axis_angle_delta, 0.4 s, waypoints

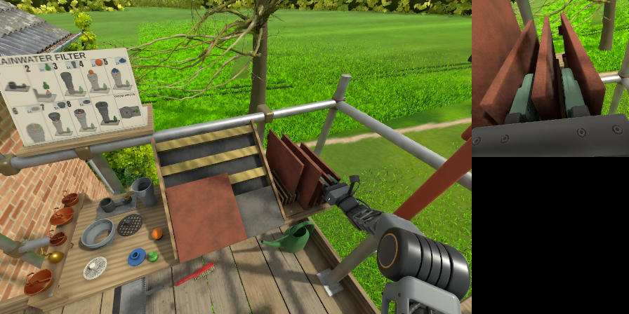R 616 410 133, 32 95 -2, 95 -32 -1, 30. Base. Head 52 42. Camera -8 232 736, 46 58 -67, 78 -62 0

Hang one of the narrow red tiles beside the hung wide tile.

position: 0.4 1.8 0.0; rotation: -0.02 -0.67 -0.74 0.2
base: 0.0 0.0 0.0
